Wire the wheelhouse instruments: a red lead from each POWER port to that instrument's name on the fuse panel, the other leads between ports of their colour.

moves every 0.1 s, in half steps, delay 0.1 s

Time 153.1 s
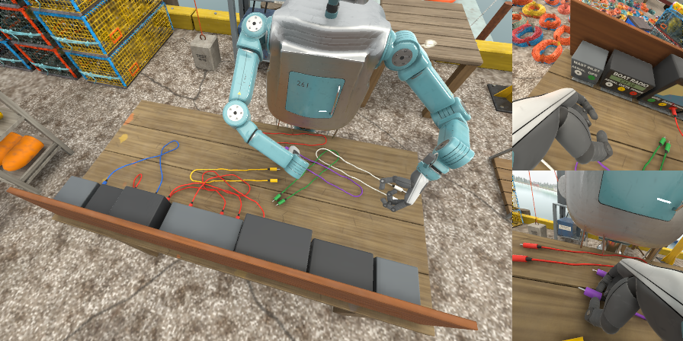C559 R525713394462589524554500584003t518533606i518558608m506543575e480650399 L597672331421557522483444581014t517474607i517433608m507457574e669652400

Rt503523486i505479485m500500497
R500498500t502519489i504482489m500500497
R500492500t502517491i503484491m500500497
R500478500t501513494i502488494m500500497
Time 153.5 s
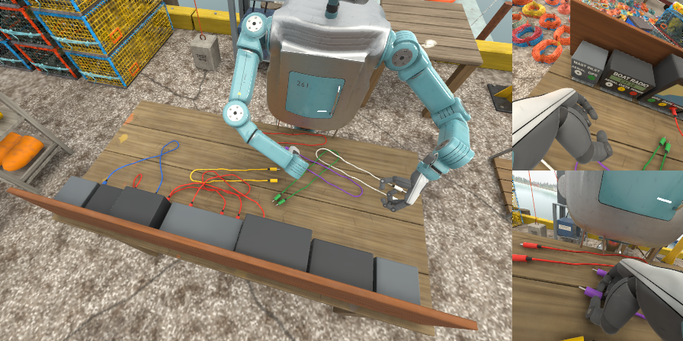C559 R525713394462589524554500584001t518534606i519557607m506543571e479650399 L597672331421557523483444581014t517474607i517433608m507457574e669652400

R502458500t501510495i502490495m500500497
R504438498m500500497e484468487
R504418496i498490494m500500497
R504416496t502511494i500489494m500500497
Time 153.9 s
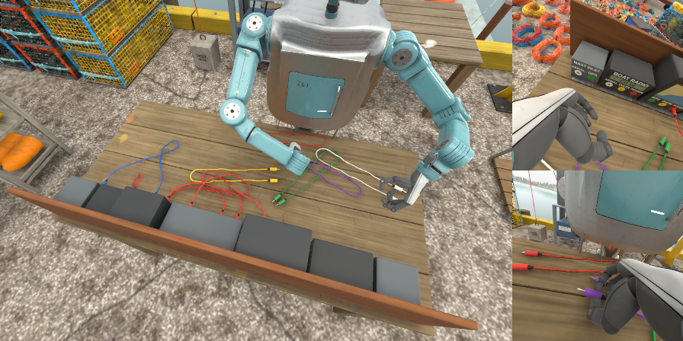C559 R525700393462589524554500584001t517534606i520557607m506543566e476644397 L597672331421557522483444581014t517474607i517433608m507457574e669652400

R504432496t502512494m500500497e491458484
R502456498t502512493i502489493m500501498e495460484
R502480500t502511494i502490494m500501498e498478490
Rm500501499
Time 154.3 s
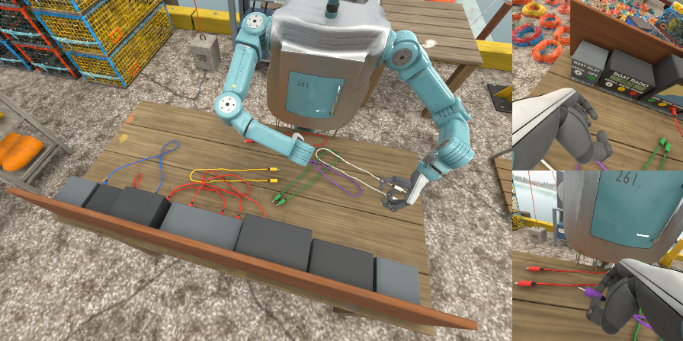C559 R526690393462589524554500584001t518534606i519557607m506544563e475637394 L597672331421556523483444581014t517474607i517433608m507457574e669652400

hold
hold
hold
B500496500
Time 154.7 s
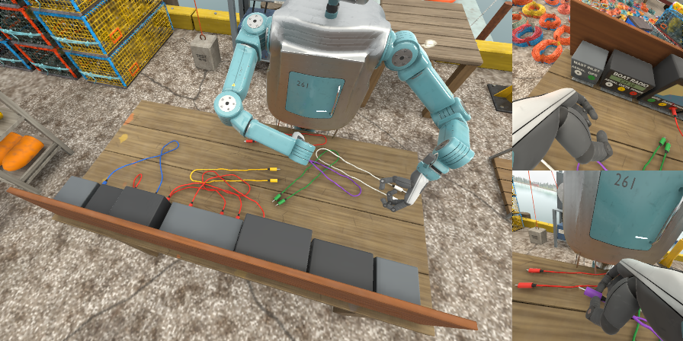C559 R526690393462589524554500584001t518534606i519557607m506545563e475637394 L597672331421557523483444581014t517474607i517433608m507457574e669652400

B500486500
B500475500
B501464501
B501454501
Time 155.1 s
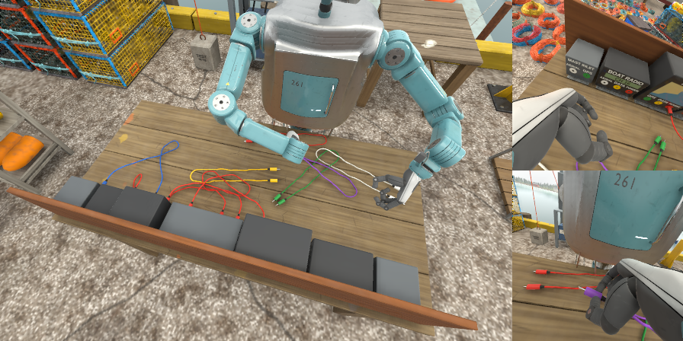C559 R516690396461589524554500584001t518534606i519557607m506545563e465637396 L587672334421556522483444581014t517474607i517433608m507457574e660652403

B501447501
B501442501
R498500500 B501438501
B501436501
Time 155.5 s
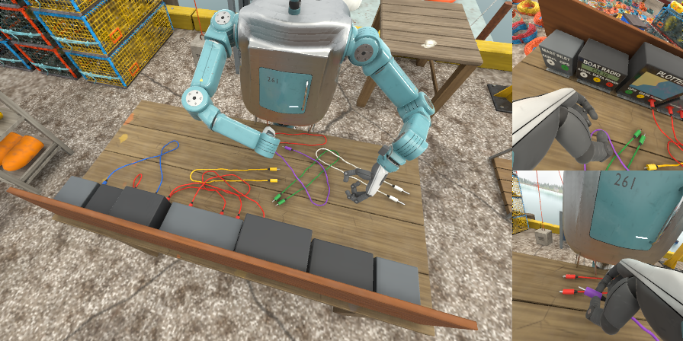C559 R491690402461589524553500585001t518534606i519557607m506545563e440637402 L563672340420556522483444581014t517474607i517433608m507457574e635652409

B501436501
B501439501
B501444501
B501450501
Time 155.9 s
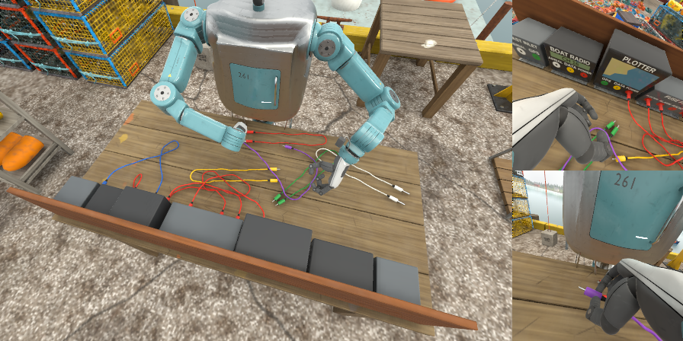C559 R465690408462589524553500585001t518534606i519557607m506545563e414637409 L536672347421557522483444581014t517474607i517433608m507457574e608652416

B501457501
B501466500
B500477500
B500489500
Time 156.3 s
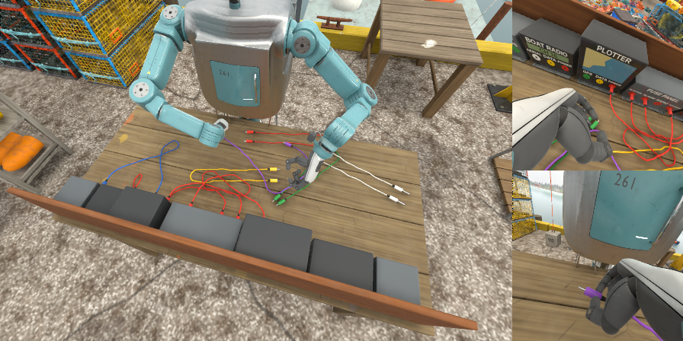C559 R449690412462589524553500585001t518534606i519557607m506545563e398637413 L521672351421557522482444581014t517474607i517433608m507457574e593652420

hold
hold
hold
hold
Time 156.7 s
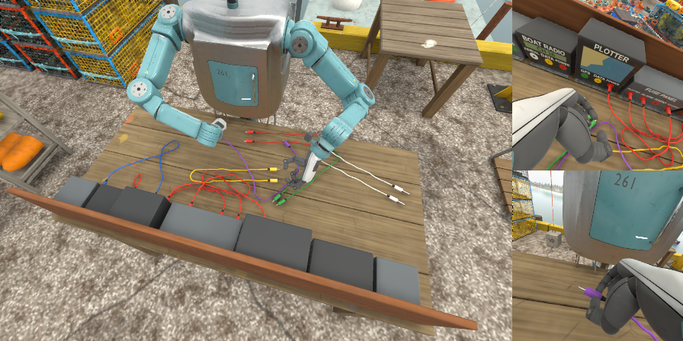C559 R449690412461589524553500585001t518534606i519557607m506545563e398637413 L521672351420557522482444581014t517474607i517433608m507457574e593652420

hold
hold
R492500496498512500500
R482498491496526502500
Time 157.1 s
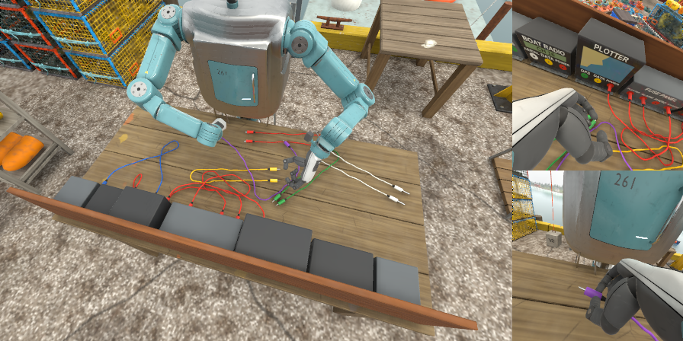C559 R449690412462589525555500583001t518534606i519557607m506545563e397637413 L521672351420556522482444581014t517474607i517433608m507457574e592652420

R470498487496542504500
R463498483496556504500
R457498481494562506500
R457498481494564506500
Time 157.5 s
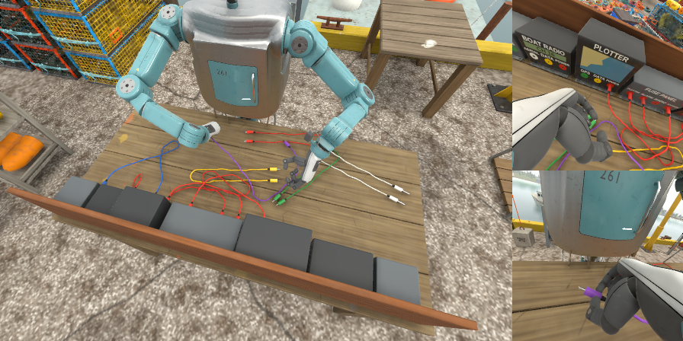C559 R441689409470589534582505557001t518534606i519557607m506545563e383636419 L521672351420556522483444581014t517474607i517433608m507457574e592652420

R457498479496564506500e430486544
R457498479496562508500
R457498481496562508500
R457498481498564508500
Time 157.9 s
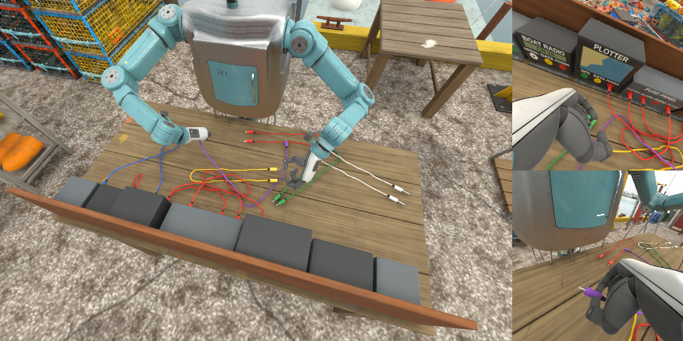C559 R433689405484589542598512514001t518534606i519557607m506545563e369634429 L521672351420556522483444581014t517474607i517433608m507457574e592652420

R455498480500564508500
R457498481500562508500
R457500483500562508500e456480551
R457500483502562508500
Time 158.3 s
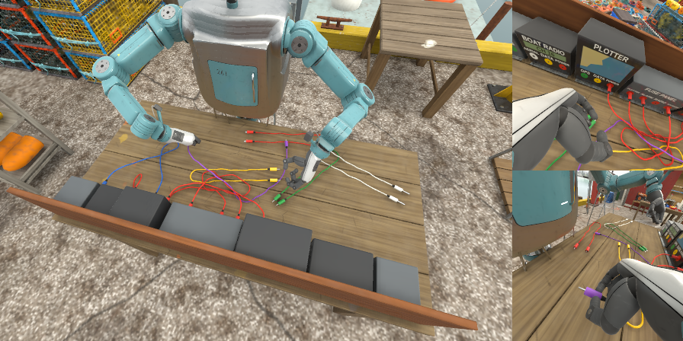C559 R423689401501589546591518462001t518534606i519557607m506545563e359631440 L521672351420556522483444581014t517474607i517433608m507457574e592652420

R457500481504562508500
R457500481504564508500
R457500483504564508500
R457498483506562508500
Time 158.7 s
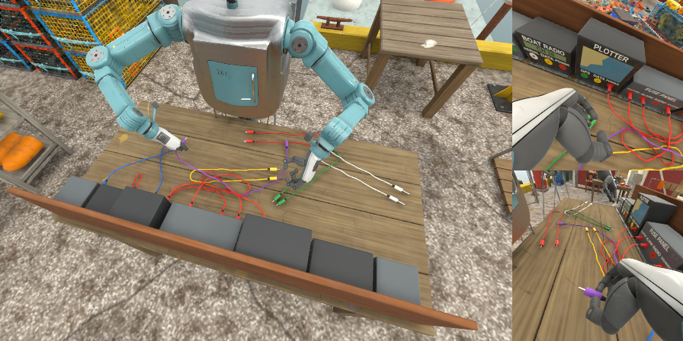C559 R414689397517588545563525427001t518534606i519557607m506545563e353628450 L521672351420556522483444581014t517474607i517433608m507457574e592652420

R457500483506562506500
R457500483506564506500
R456500485508564504500
R457500483508564502500
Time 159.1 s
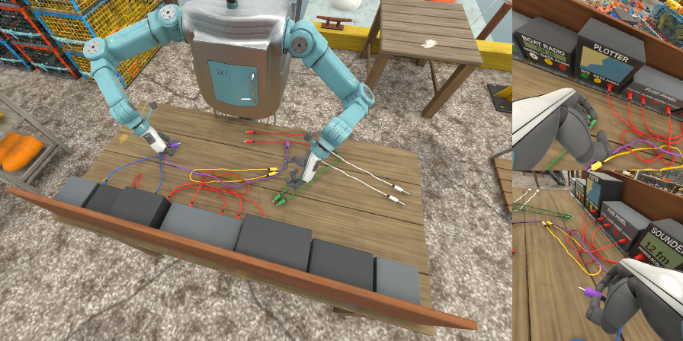C559 R406689392534587537523531408001t518534606i519557607m506545563e349625458 L521672351420556522482444581014t517474607i517433608m507457574e592652420

R459500483508562502500e491486522
R459500483508562502500e491482520
R459500483508564502500
R459500483510564500500
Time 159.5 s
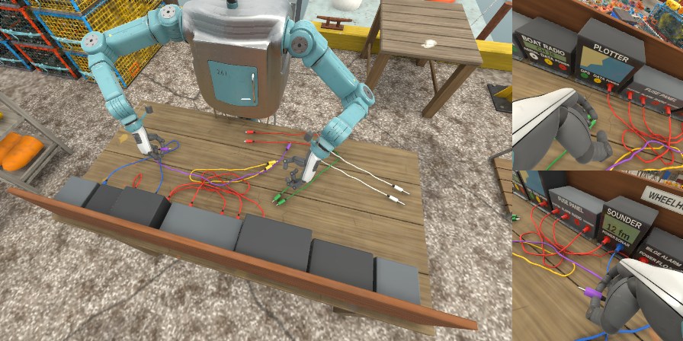C559 R399688389545585525484536408001t518534606i519557607m506545563e347622463 L521672351420557522482444581014t517474607i517433608m507457574e592652420

R456502485508564498500
R457504483508564498500t503511494i502491495
R459506483508564496500
R461510483508564496500
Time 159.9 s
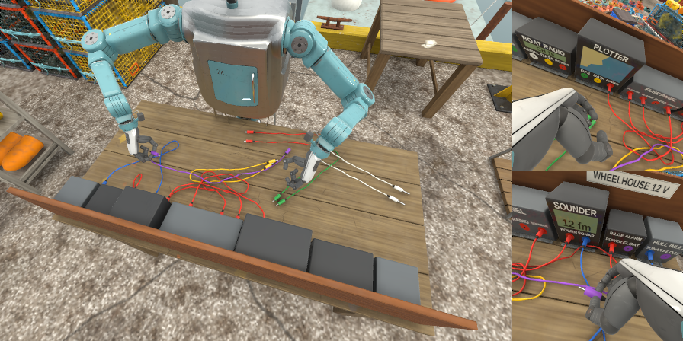C559 R389689384555583504442543431001t519534606i520557608m506545563e347623465 L521672351420557522482444581014t517474607i517433608m507457574e592652420

R458512485506564494500
R461512483506562494500t501512493i501489494
R461512483506562494500t501515492i501487493
R461512483504564494500t501512493i502489494
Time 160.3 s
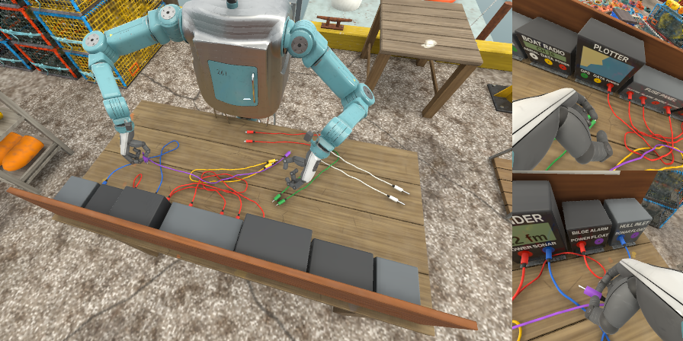C559 R381692380556581485421548461001t519534606i519557608m506545563e348624464 L521672351420557522482444581014t517474607i517433608m507457574e592652420

R461512483504564494500t501514492i502487492e505504484
R459512483502564492500t502517490i500484490e505502484
R461512483500562492500t503519488i500482488
R463516481500560492500t503521487i503481487
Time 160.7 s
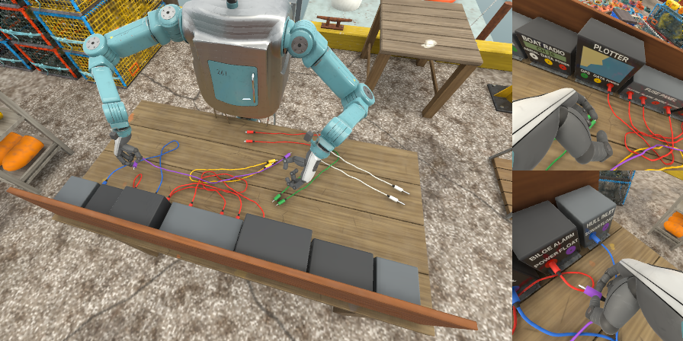C559 R372694375549579462415553501001t519535606i519557608m506545563e348625461 L521672351420557522482444581014t517474607i517433608m507457574e592652420

R465524473500550494500t503523485i505479485
R469534463500536496500
R474534453500520498500
R480530447
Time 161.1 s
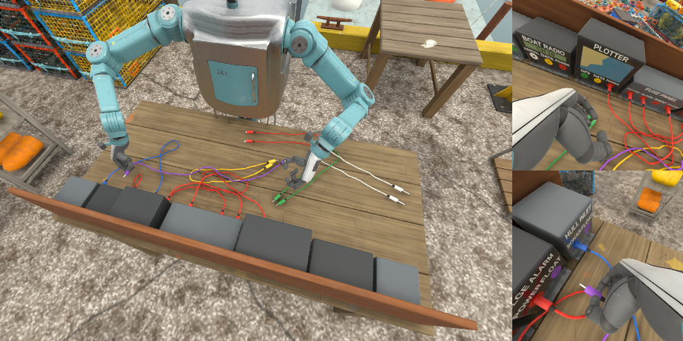C559 R365700367539577450421556524001t520535605i518557608m506545563e352630454 L521672351420557522482444581014t517474607i517433608m507457574e592652420

R487518456500502500500
R491508470
R495502484t502521486i505480486
Rt501517490i504483489m500501499
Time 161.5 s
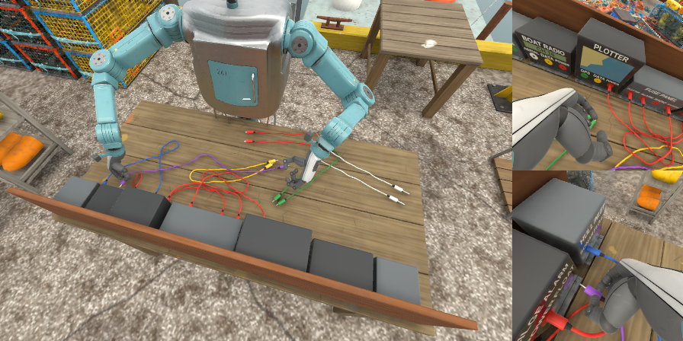C559 R363703360539577449421556525000t520535605i518557608m506545563e355632448 L521672351420557522482444581014t517474607i517433608m507457574e592652420

Rt501513493i503487492m500501498
Rt500510495i502490495
Ri502490494
R498500498502494500500m500500501
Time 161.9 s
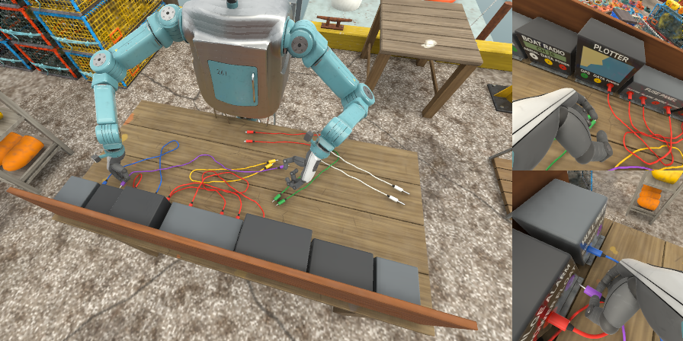C559 R363703360539577450421556524002t519535606i518557608m506546561e355632448 L521672351420557522482444581014t517474607i517433608m507457574e592652420

R496498492506484498500
R496498486508482498500
R497498484506486498500
R498498488502492498500
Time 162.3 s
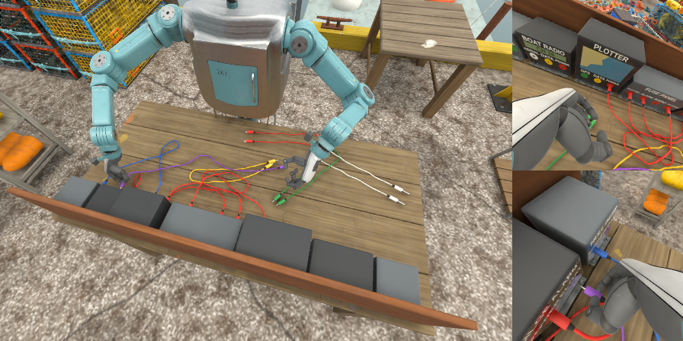C559 R362703358545579458419556518002t519535606i518557608m506546562e357632444 L521672351420557522482444581014t517474607i517433608m507457574e592652420

hold
hold
hold
R496500498
R494500496
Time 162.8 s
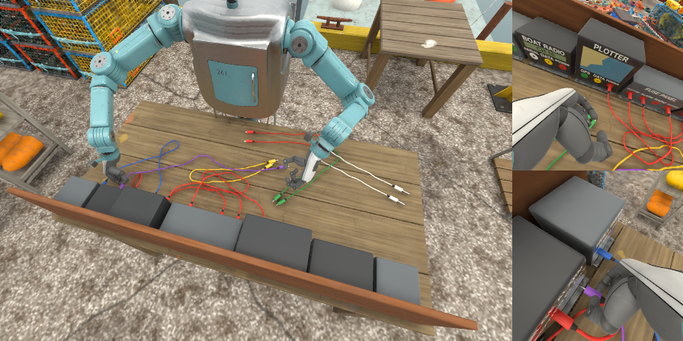C559 R362702357546578458419556517002t519535606i518557608m506546562e357632444 L521672351420557522482444581014t517474607i517433608m507457574e592652420

R494500492
R494500488
R494500486e507494484
R496500490
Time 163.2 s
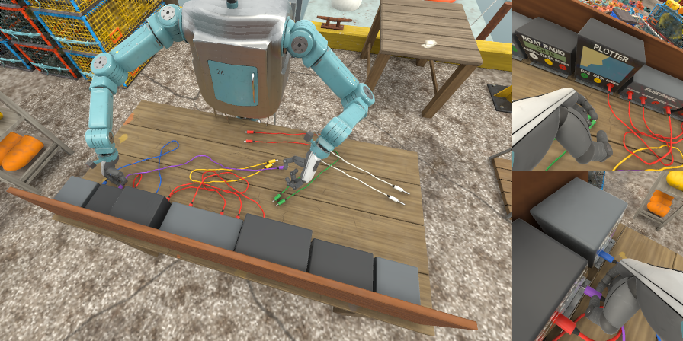C559 R361702355546578458419556517002t519535606i518557608m506546562e358632442 L521672351420557522482444581014t517474607i517433608m507457574e592652420

Rt501511494i503488493
Rt502514492i503486491
R500500494t502516491i504484490
Rt502518489i504482487
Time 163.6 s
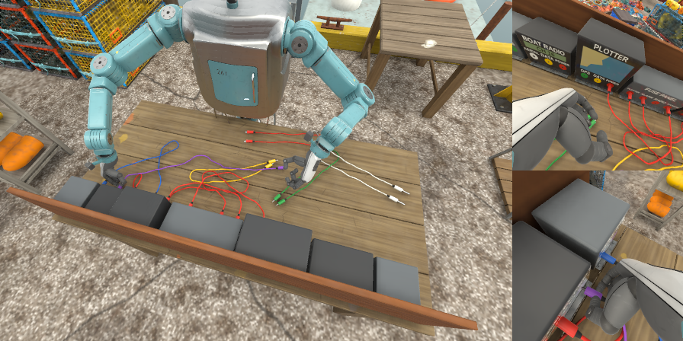C559 R361703355545579458419556518002t518535606i518557608m506546562e359631441 L521672351420557522482444581014t517474607i517433608m507457574e592652420

Rt503520488i505480486
Rt503522486i505479484
R498498494
R498498492
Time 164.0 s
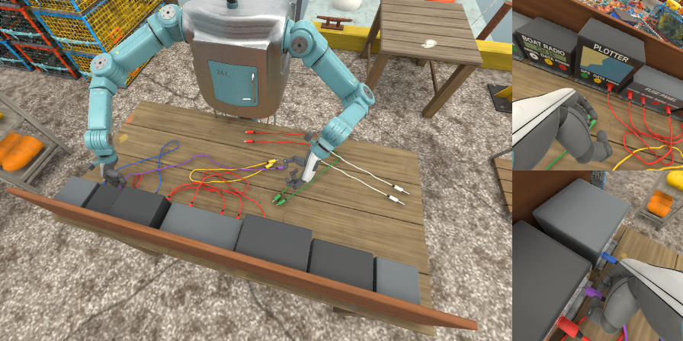C559 R361703354545579458419556518001t518535606i518557608m506546562e359631441 L521672351420557522482444581014t517474607i517433608m507457574e592652420

R498498486498500502500
R501496478496502502500
R499494474
R499494474496502500500
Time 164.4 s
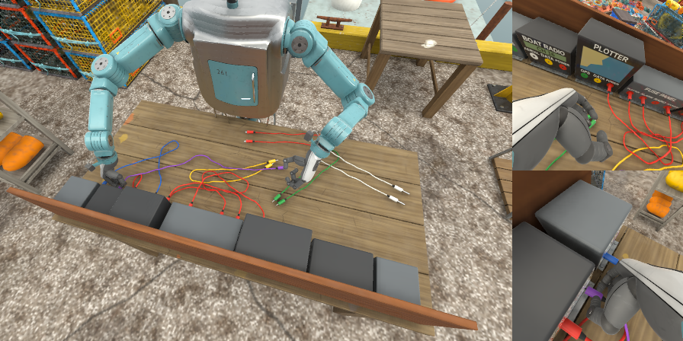C559 R361703352544579457419556518001t517535605i518557608m506546562e360632439 L521671351420557522482444581014t517474607i517433608m507457574e592652420

hold
R501492482
hold
hold
R500496494t502512494i503488493
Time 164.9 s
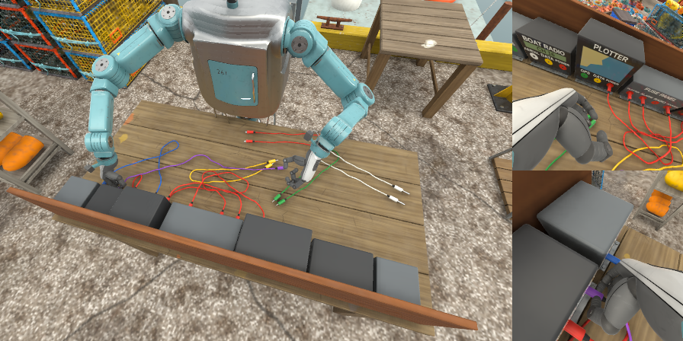C559 R361703352544579456419556519001t517535605i518557608m506546562e361632439 L521671351420557522483444581014t517474607i517433608m507457574e592652420

R500500502t501500500i500499500
R500502504t500499500i500501500
Rt500498500i500501500
Rt499498499i500501499
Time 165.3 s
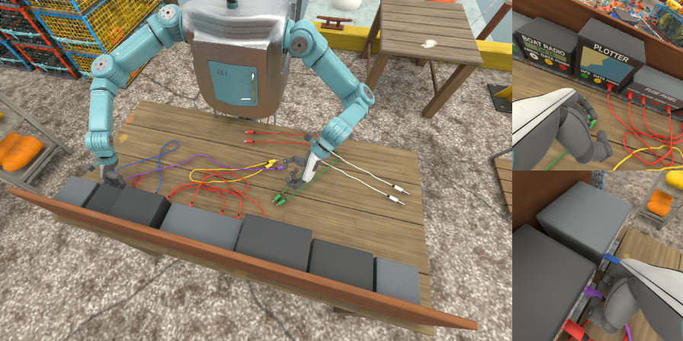C559 R361703352544578455419556518003t517534606i518559608m506546562e360632440 L521672351420557522482444581014t517474607i517433608m507457574e592652420

R500500500t500497499i500502499
R502492504t499491501i499509499m500499504
R502482510t500491502m500499506
R505466524t500496501i499506500
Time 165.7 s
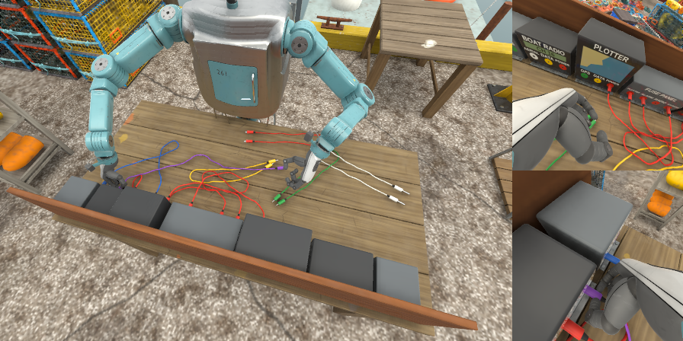C559 R361702353544578456419556518012t517528606i518564607m506545564e359631441 L521672351420557522482444581014t517474607i517433608m507457574e592652420

R515456535500496500500m500500506
R543458535500486504500m500500505
R571470532500476508500t500501500m500499505
R597486523500466512500e496490502
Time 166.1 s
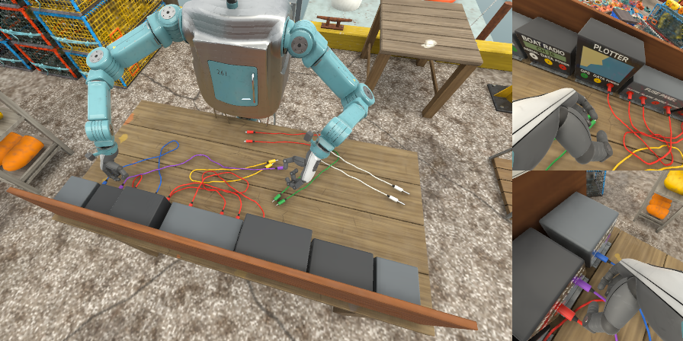C559 R367694360545579458417554512016t517526607i517568607m506544571e354628448 L521672351420557522483444581014t517474607i517433608m507457574e592652420

R613498518500458512500m500499502
R622504514498454514500
R622504512496454514500
R620502512496454512500e523508467
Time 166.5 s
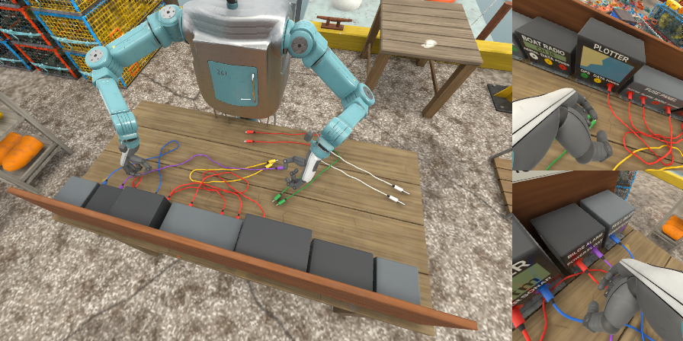C559 R395693365548584473412544481014t517526607i517568607m506543574e356629444 L521672351420557522482444581014t517474607i517433608m507457574e592652420

R620502514494456512500e527508461
R622502514492456512500e531510459
R622502514492454510500e538514455
R620500512492454510500e542512453
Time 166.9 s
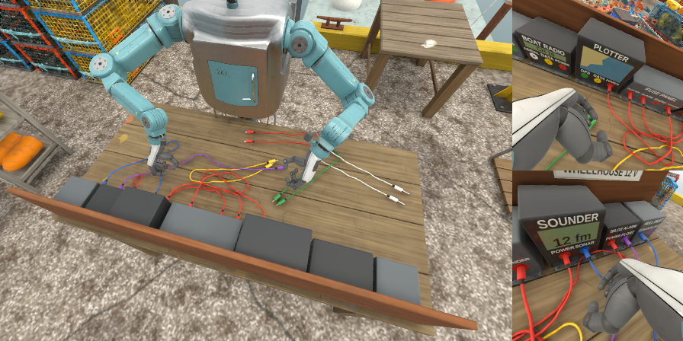C559 R417694368547586483418536454014t517526607i517568607m506543574e363631435 L521672351420557522482444581014t517474607i517433608m507457574e592652420

R620500514490454510500e548514454
R622498512488454508500e552514454
R622500514488456506500e556514454
R620502514488456506500e560512456
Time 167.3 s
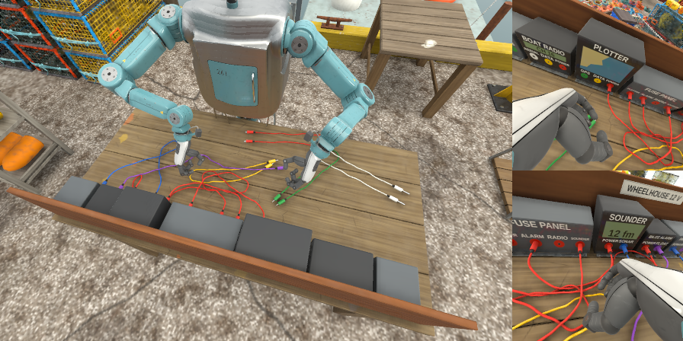C559 R446694371545589492439525424014t517526607i517568607m506543574e374634425 L521672351420557522482444581014t517474607i517433608m507457574e592652420

R620502512486454506500e563510458
R622504514486454504500e567512462
R622504514486454502500e569512466
R620506514486454500500e571510470
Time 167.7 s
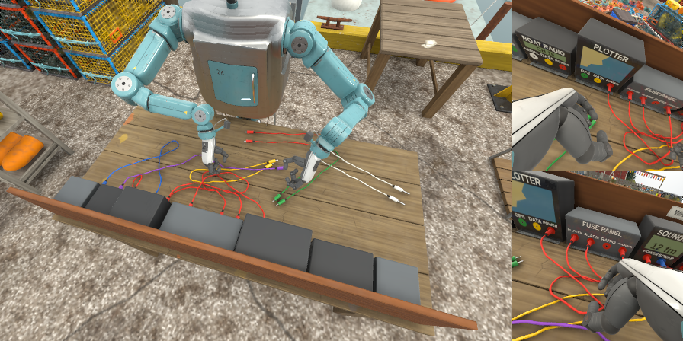C559 R472695374544590499468514406014t517526607i517568607m506543574e389636416 L521672351421557522482444581014t517474607i517433608m507457574e592652420

R620506512486454500500e573510474
R620508512486456498500e575510479
R616506514486458498500e573508482
R592506511488466498500e558504488
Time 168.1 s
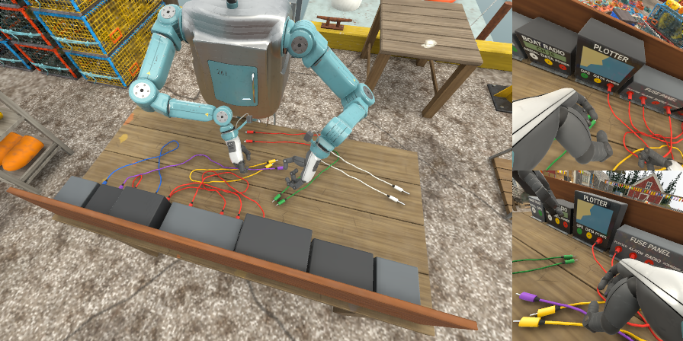C559 R497696377544590504500504400014t517526607i517568607m506543574e405638411 L521672351421557522482444581014t517474607i517433608m507457574e592652420

R562504508492476496500
R530502503496486498500
R510500500
hold
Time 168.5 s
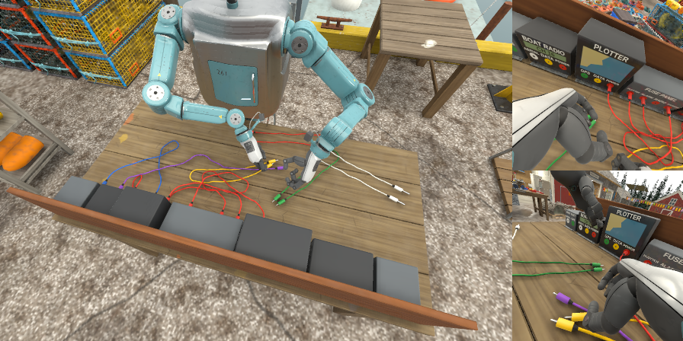C559 R506697378544590506512500401014t517526607i517568607m506543574e410638410 L521672351420557522482444581014t517474607i517433608m507457574e592652420

hold
hold
R516512503500502498500e514524508
R538528505e535550519
R562544508500504498500e561574534
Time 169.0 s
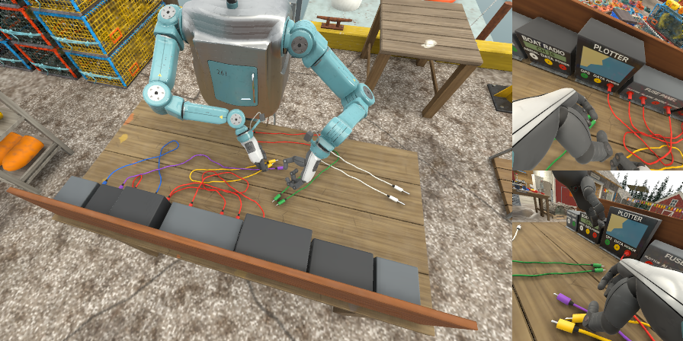C559 R510700379545589506512501401014t517526607i517568607m506543574e414643412 L521672351420557522482444581014t517474607i517433608m507457574e592652420

R574554507e576584547
R568554508498504500500e574576553
R550546506498504500500e560558550
R524534503e533538537
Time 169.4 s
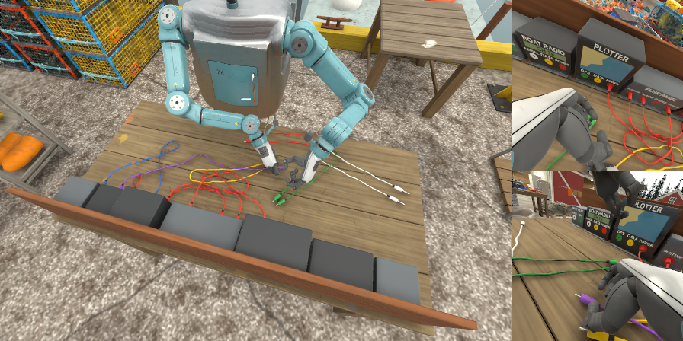C559 R523710380545589504509500400014t517526607i517568607m506543574e428658422 L521672351420557522482444581014t517474607i517433608m507457574e592652420

R502522500e507524522
R490510500e492518514
R484508499e488514512
R488506500e490508508
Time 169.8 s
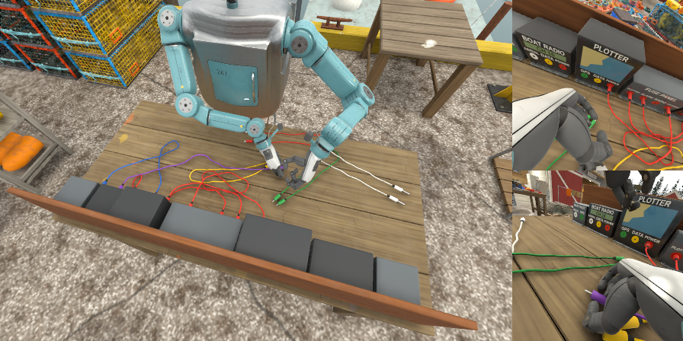C559 R523713380546589504509500400014t517526607i517568607m506543573e429662426 L521672351420557522482444581014t517474607i517433608m507457574e592652420

Rm500500501
hold
Rt499500500
hold
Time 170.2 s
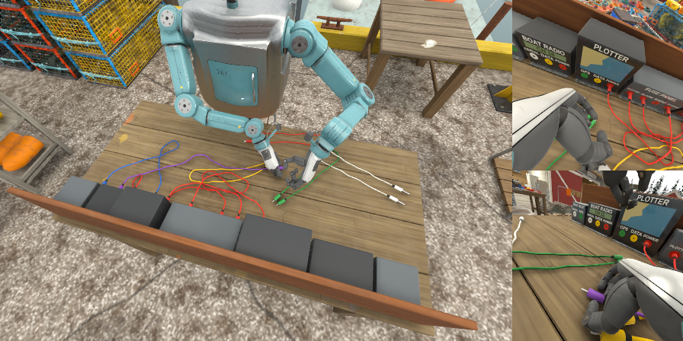C559 R522713380546589504509500400014t518526606i517568607m506543574e428663426 L521672351420557522482444581014t517474607i517433608m507457574e592652420

Rt500505500i501495500
R496502500
hold
Ri500495500
